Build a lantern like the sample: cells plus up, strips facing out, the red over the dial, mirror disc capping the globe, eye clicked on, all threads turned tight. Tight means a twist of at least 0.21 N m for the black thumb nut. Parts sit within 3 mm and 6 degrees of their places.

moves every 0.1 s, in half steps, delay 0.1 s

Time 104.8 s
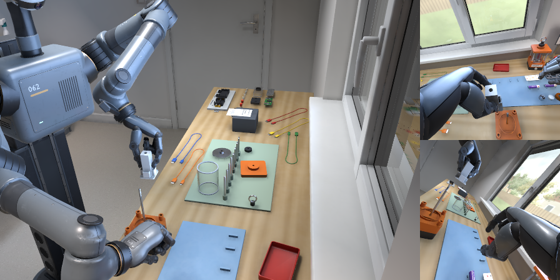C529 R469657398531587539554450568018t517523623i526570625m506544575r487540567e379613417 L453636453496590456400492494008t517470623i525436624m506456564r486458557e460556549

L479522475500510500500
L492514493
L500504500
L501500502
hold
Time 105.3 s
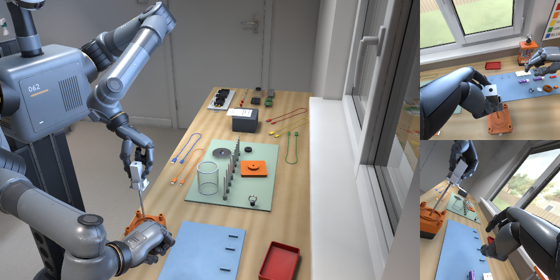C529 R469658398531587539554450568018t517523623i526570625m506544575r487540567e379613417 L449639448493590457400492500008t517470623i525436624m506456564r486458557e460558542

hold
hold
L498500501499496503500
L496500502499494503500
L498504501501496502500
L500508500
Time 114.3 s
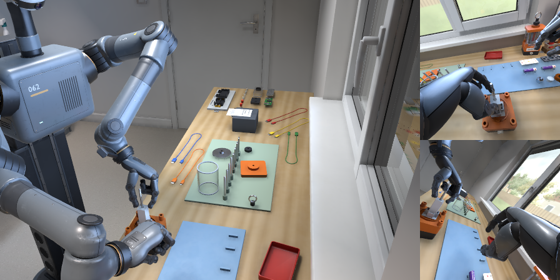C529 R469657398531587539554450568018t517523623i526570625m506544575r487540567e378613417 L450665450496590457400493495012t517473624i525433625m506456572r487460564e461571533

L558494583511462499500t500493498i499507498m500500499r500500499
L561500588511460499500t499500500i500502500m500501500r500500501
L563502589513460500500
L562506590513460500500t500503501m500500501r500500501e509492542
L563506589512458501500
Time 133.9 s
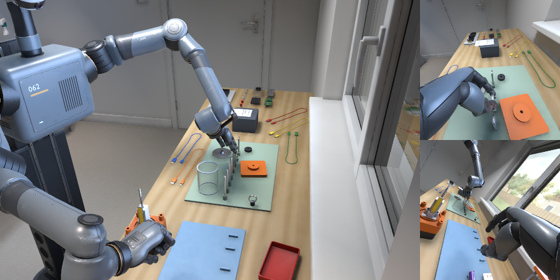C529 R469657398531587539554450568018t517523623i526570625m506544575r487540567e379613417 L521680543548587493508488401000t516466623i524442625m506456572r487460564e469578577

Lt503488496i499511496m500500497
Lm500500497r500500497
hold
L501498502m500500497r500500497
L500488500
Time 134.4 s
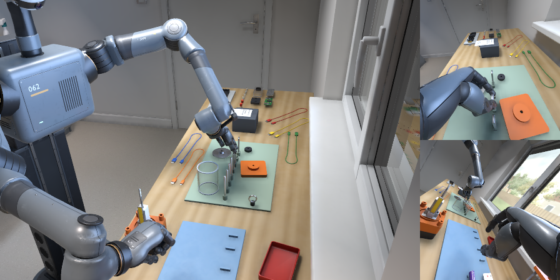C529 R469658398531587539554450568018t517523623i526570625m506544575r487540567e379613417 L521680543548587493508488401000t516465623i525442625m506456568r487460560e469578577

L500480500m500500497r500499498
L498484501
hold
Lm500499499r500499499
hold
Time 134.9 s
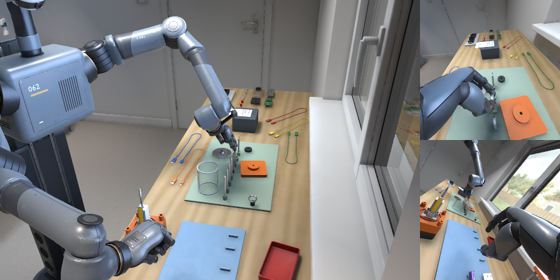C529 R469657398531587539554450568018t517523623i526570625m506544575r487540567e379613417 L521677544548588493508488401000t516465623i525442625m506456564r487459557e469577578

hold
hold
L500490500
L500478500
L500470500
L495466498502496499500
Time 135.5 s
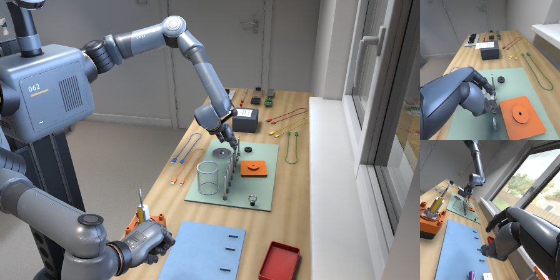C529 R469658398531587539554450568018t517523623i526570625m506544575r487540567e379613417 L521675543548587493507488401000t516465623i525442625m506455564r487458557e468576579

L472470487502480499500
L448476474500462500500
L431482462500446500500
L423484455502438499500e510510448
L420486450502434499500t504489497r500499500e509512445
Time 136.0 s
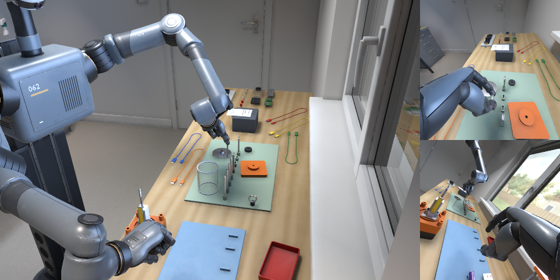C529 R469657398531587539554450568018t517523623i526570625m506544575r487540567e379613417 L511668539548587505532488406000t516465623i525442625m506455564r487458557e469574576

L424488448500434500500
L429490445500434500500
L434490443500434500500
L440492440500434500500
L443492439500432500500
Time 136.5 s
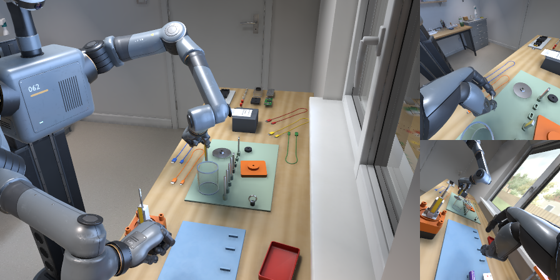C529 R469657398531587539554450568018t517523623i526570625m506544575r487540567e378613417 L491664526537587532580488441001t516466623i525442625m506455564r486457557e470579563

L448492434500432500500
L453492431500434500500
L457494430500434500500
L461494428499434498500
L466494425499434498500e499512489
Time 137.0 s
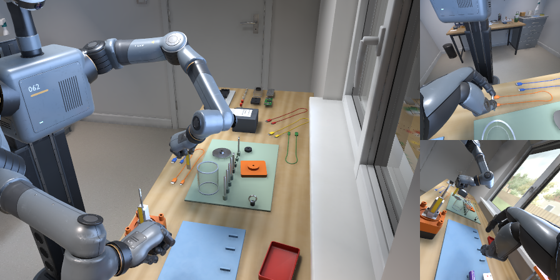C529 R469658398531587539554450568018t517523623i526570625m506544575r487540567e378613417 L477662509511587548599489497001t516466623i525442625m506455564r486457557e471586556

L470494424499432498500e499506489
L472494420499432498500e500510491
L476494418497434499500
L481494416497432499500
L484496412497432499500
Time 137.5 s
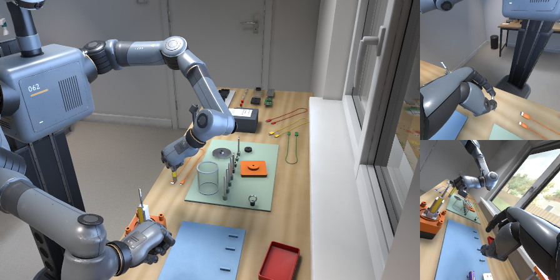C529 R469658398531587539554450568018t517523623i526570625m506544575r487540567e379613417 L467659486480587545580488559001t516466623i525442625m506455564r486457557e471589553

L488496410499434498500
L489496410500432500500
L490496407497432499500
L490498405497432499500
L488498406499434498500
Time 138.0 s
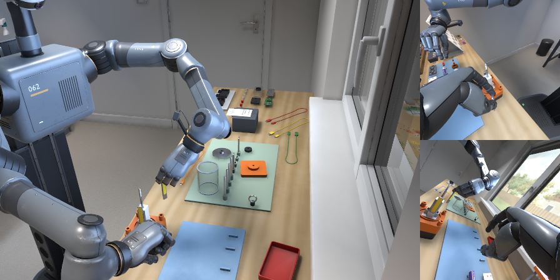C529 R469658398531587539554450568018t517523623i526570625m506544575r487540567e379613417 L464658464459587528537488592001t516466623i525442625m506455564r486457557e471590551

L485498414499440498500
L477500440499458498500
L476502469497476499500
L484504490497488499500
L495502498
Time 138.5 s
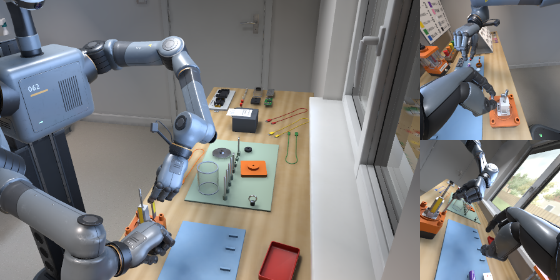C529 R469658398531587539554450568018t517523623i526570625m506544575r487540567e379613417 L459658445451587508495488599001t516466623i525442625m506455564r486457557e470587548

hold
hold
hold
hold
hold
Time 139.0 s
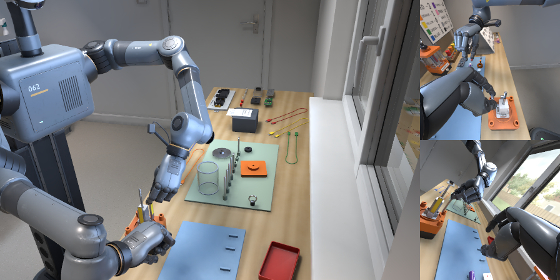C529 R469658398531587539554450568018t517523623i526570625m506544575r487540567e379613417 L458658444452587507493488599001t516466623i525442625m506455564r486457557e470586548

hold
L496502502
L492502502500498500500
L490504503
L490504503499496498500
L490504503
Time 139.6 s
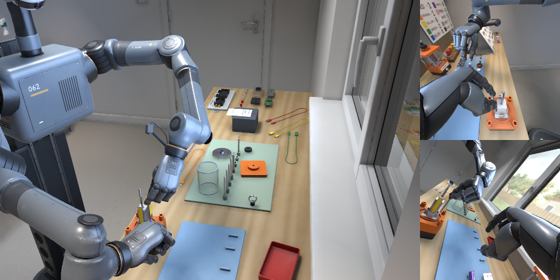C529 R469658398531587539554450568018t517523623i526570625m506544575r487540567e379613417 L456659445452587506491488599001t516466623i525442625m506455564r486457557e470586548

L491502504500498500500
L495506503
L498510501
L500512500
L500510500
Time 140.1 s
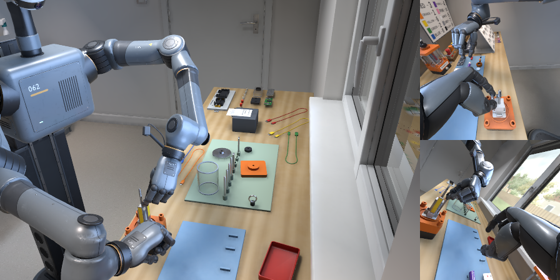C529 R469657398531587539554450568018t517523623i526570625m506544575r487540567e379613417 L455660445452587505490489599001t516466623i525442625m506455564r486457557e470586549

L498510501
L498510501
L500510500
L500510500
L500510500
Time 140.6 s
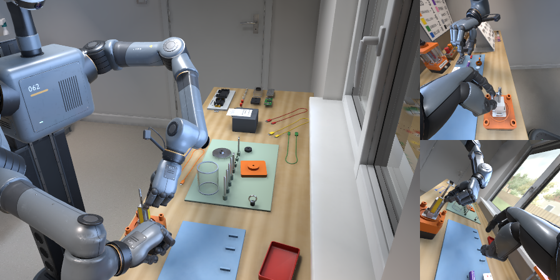C529 R469657398531587539554450568018t517523623i526570625m506544575r487540567e379613417 L455663445452587505490489599001t516466623i525442625m506455564r486457557e470588548

L500510500
L500510500
L498510501
L500500500
hold
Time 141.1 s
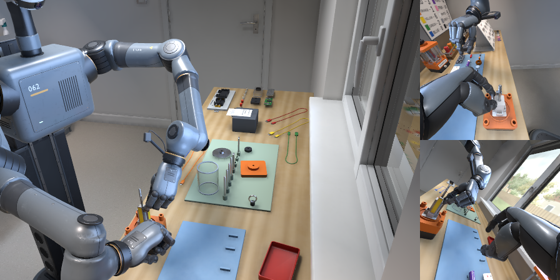C529 R469657398531587539554450568018t517523623i526570625m506544575r487540567e379613417 L455665445452587505490489599001t517466623i525442625m506455564r486457557e470589548

L500500500
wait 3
Lt503489497
Lt501495499i499505498
Lt500501500i500499500
hold
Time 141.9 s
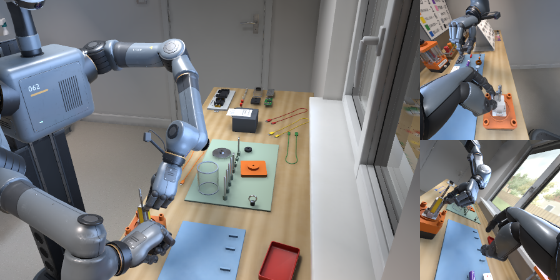C529 R469657398531587539554450568018t517523623i526570625m506544575r487540567e379613417 L455665445452587505490489599001t517466624i525442625m506455564r486457557e470589548

Lt500502500i500498500
Lt500502500i500498500
Lt500503500i500497500
Lm500500501
Li500498500m500501505r500501504
Lm500502507r500503506
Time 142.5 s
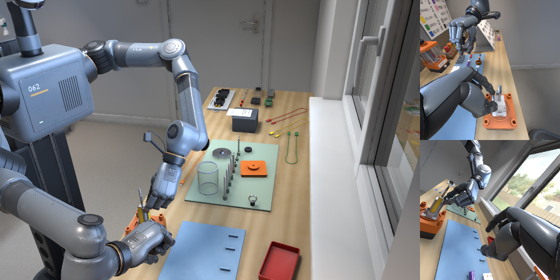C529 R469658398531587539554450568018t517523623i526570625m506544575r487540567e379613417 L455665445452587505490489599008t516470624i525437625m506455564r486457557e470589548

Lm500501507r500503507
Lm500500506r500501506
Lm500499504r500500504
hold
hold
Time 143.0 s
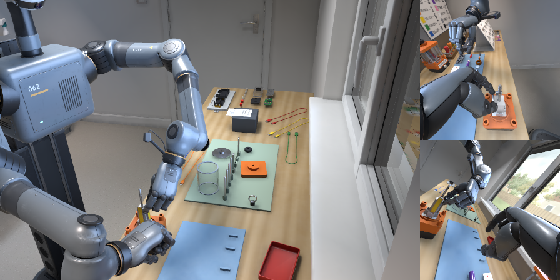C529 R469657398531587539554450568018t517523623i526570625m506544575r487540567e379613417 L455665445452587505490489599008t516471624i525437625m506456574r487460566e470589548

L500484500m500500501r500500501
L504470503
L520464519499500494500
L541468538497500486500
L561480557497500479500
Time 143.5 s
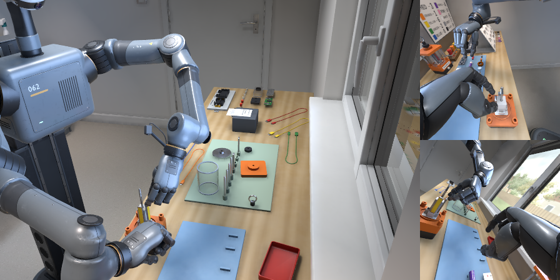C529 R469658398531587539554450567018t517523623i526570625m506544575r487540567e379613417 L458659447455589505489489599008t516471624i525436625m506456575r487460567e470585550

L573492572495500476500
L576502579493502472500
L575504581493502472500
L571506583496502473500
L568506585496500473500
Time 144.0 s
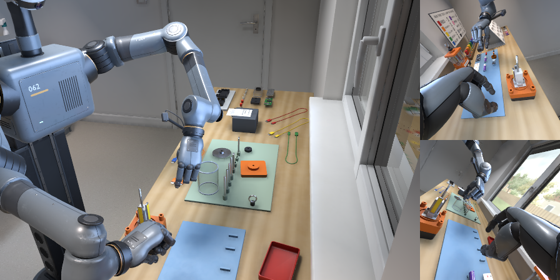C529 R469657398531587539554450568018t517523623i526570625m506544575r487540567e379613417 L478658467477597499488498599008t516471624i525436625m506456575r487460567e471579569

L564508587495500471500
L562508588493502472500
L562508590493502472500
L558510592493500472500
L554510594495500471500
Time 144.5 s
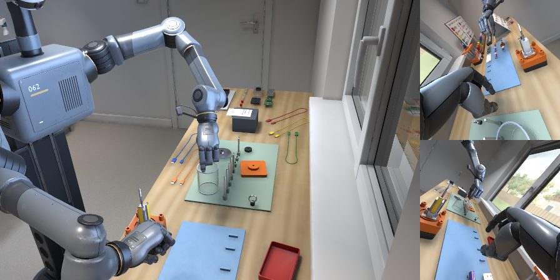C529 R469657398531587539554450568018t517523623i526570625m506544575r487540567e379613417 L497661491504600494489507599008t516471624i525436625m506456575r487460567e466579590

L551512595495502471500
L549512596493502472500
L546512595494500474500
L538510584495500476500
L530508570495502480500
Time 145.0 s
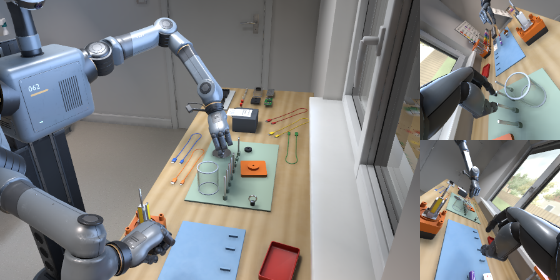C529 R469657398531587539554450568018t517523623i526570625m506544575r487540567e379613417 L511663516529595489492514599008t516471624i525436625m506456575r487460567e455583610

L524510564496502482500
L521508557497500484500
L518508551497500484500
L516508548497500486500
L513510545498500487500
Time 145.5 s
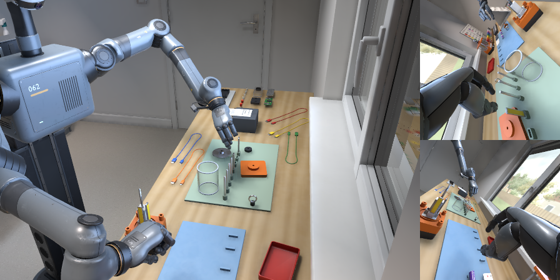C529 R469657398531587539554450568018t517523623i526570625m506544575r487540567e379613417 L518665532543589485495519598008t516471624i525436625m506456575r487460567e446586621

L515506544497500486500
L515508548497500486500
L515508555497500486500
L515508555497500486500
L517510563497500484500
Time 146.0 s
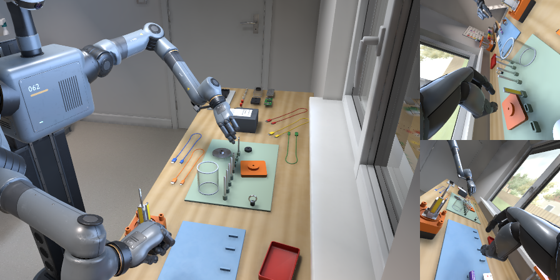C529 R469657398531587539554450568018t517523623i526570625m506544575r487540567e379613417 L522667545553583483498522598008t516471624i525436625m506456575r487460567e438591627

L520512577494500478500
L519516584494500478500
L513514567497500484500
L507510537497500490500
L503506514
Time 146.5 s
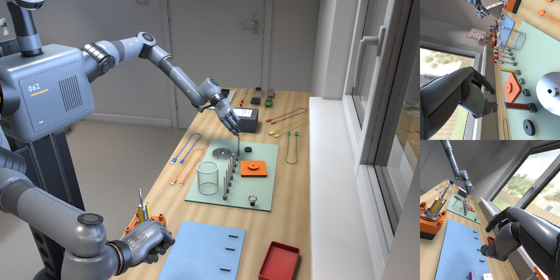C529 R469657398531587539554450568018t517523623i526570625m506544575r487540567e379613417 L526670564566572479502526597008t516471624i525436625m506456575r487460567e428601634

hold
hold
hold
hold
L503510501502500499500
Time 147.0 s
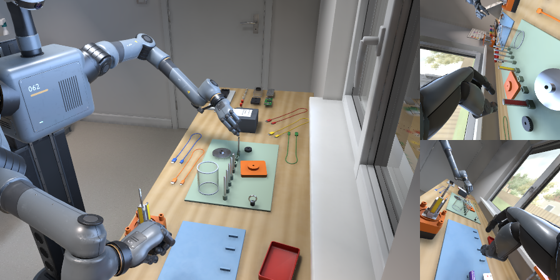C529 R469657398531587539554450568018t517523623i526570625m506544575r487540567e379613417 L527670564566572479502526597008t516471624i525436625m506456575r487460567e427603635

L505520502
L504528503
L502532504
L501528502
L500520500
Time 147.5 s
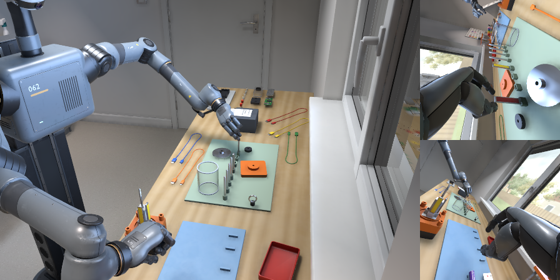C529 R469657398531587539554450568018t517523623i526570625m506544575r487540567e379613417 L528677565567572480502525597008t516471624i525436625m506456575r487460567e428608633

L498512501
hold
hold
Lt501497500i500503500
Lt501495500i500505500
Li499505500
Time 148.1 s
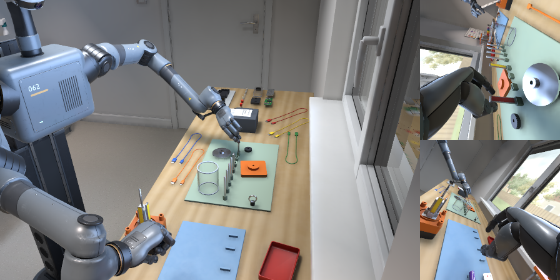C529 R469657398531587539554450568018t517523623i526570625m506544575r487540567e379613417 L527679565567572480502525597007t516470624i525437625m506456575r487460567e428609633

Lt500495500i499506500
Lt500498499i500503499
Lt501494498i500507497m500500499r500500498
Lt501489496i499510495m500500497r500500497
Lt501488496i499511496
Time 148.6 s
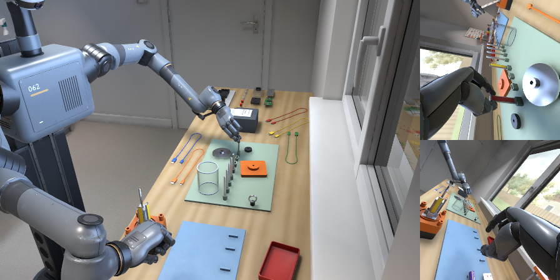C529 R469657398531587539554450568018t517523623i526570625m506544575r487540567e379613417 L527679565567572480502525597002t517467624i525441625m506456575r487460566e428609633

Lm500500497r500500497
Lt503489497m500500497r500500497
Li499511496m500500497
Lm500500497r500500497
hold
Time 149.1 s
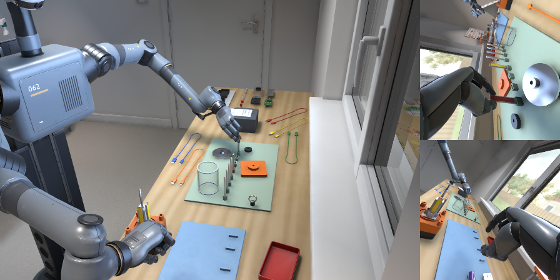C529 R469657398531587539554450568018t517523623i526570625m506544575r487540567e379613417 L527679565567572480502525597000t516466623i525442625m506456570r487460562e428609633

L500498500m500500497r500500497
L500488500e503482501
L500480500e505476502
L500486500m500500497r500499499e503486501
Le498498501
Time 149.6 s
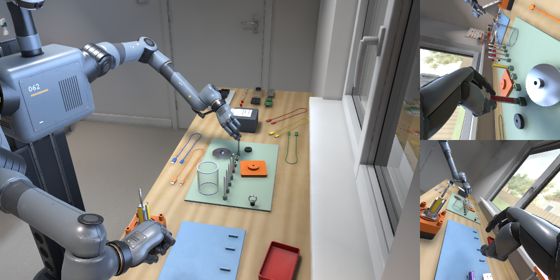C529 R469658398531587539554450568018t517523623i526570625m506544575r487540567e379613417 L528676565567572480502525597000t516466623i525442625m506456566r487460558e428606633

L500498500
Lm500499499r500499499
hold
hold
L500490500
L500478500
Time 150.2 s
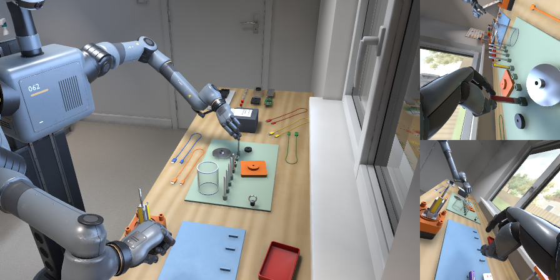C529 R469657398531587539554450568018t517523623i526570625m506544575r487540567e379613417 L528676565567572480502525597001t516466623i525442625m506455563r487458557e428606634

L500470500
L499464498
L493450486
L485440469
L475442443
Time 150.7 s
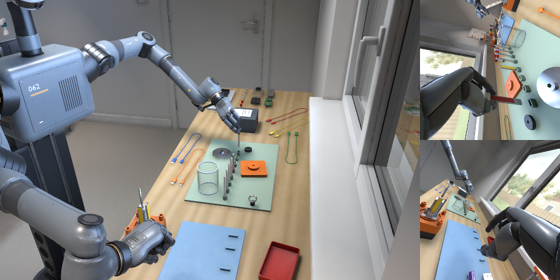C529 R469657398531587539554450568018t517523623i526570625m506544575r487540567e379613417 L527667564567572480502525597001t516466623i525442625m506455563r487458557e427600634

L464450422
L456458410
L450468406
L447476404500502500500
L445482405
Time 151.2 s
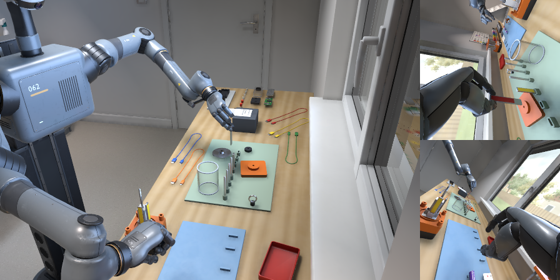C529 R469658398531587539554450568018t517523623i526570625m506544575r487540567e379613417 L517655544567572480502525597001t516466623i525442625m506455563r487458557e427597635

L444486407
L439488407
L438492408
L436494409
L435496412
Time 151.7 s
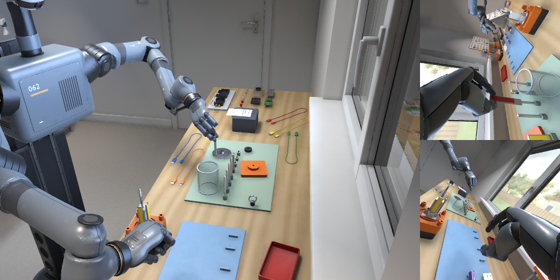C529 R469657398531587539554450568018t517523623i526570625m506544575r487540567e379613417 L502652518566572480502525597001t516466623i525442625m506455563r487458557e433607630

L433496412
L429498414
L429500417
L427500418497502499500
L425502419t504489497r500499500
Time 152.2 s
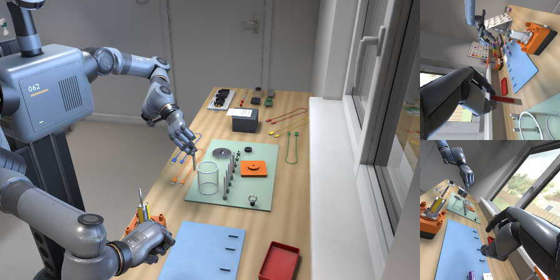C529 R469657398531587539554450568018t517523623i526570625m506544575r487540567e379613417 L483651495566572480502525597001t516466623i525442625m506455563r487458557e443626617

L423504419
L421504420
L420506423
L419506424e502548399
L421508425
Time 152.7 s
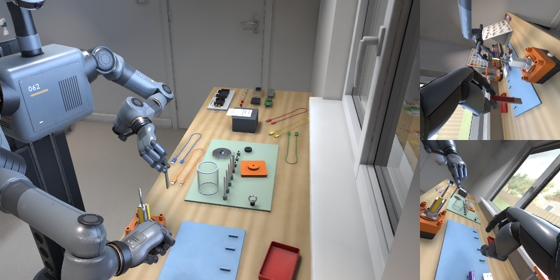C529 R469658398531587539554450568018t517523623i526570625m506544575r487540567e379613417 L460653471567572479503525597001t517466623i525442625m506455563r486457557e446648587

L421510425
L426512425
L436512429
L465512446
L494510465500502500500
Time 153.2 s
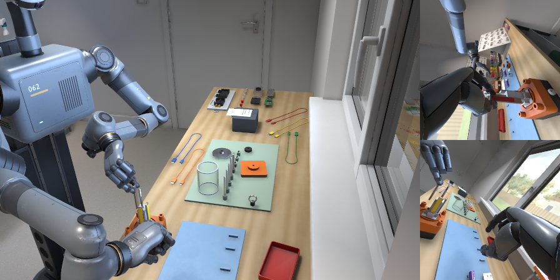C529 R469658398531587539554450568018t517523623i526570625m506544575r487540567e379613417 L443656453567572479503525597001t517466623i525442625m506455563r486457557e442655565

L506506484
hold
hold
hold
hold
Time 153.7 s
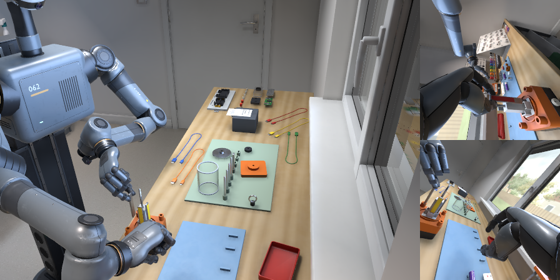C529 R469657398531587539554450568018t517523623i526570625m506544575r487540567e379613417 L442657448566572479504525597001t517466623i525442625m506455563r486457557e441655561

hold
hold
L504502503
L505504502497502499500
L507506501
L510506502499502498500
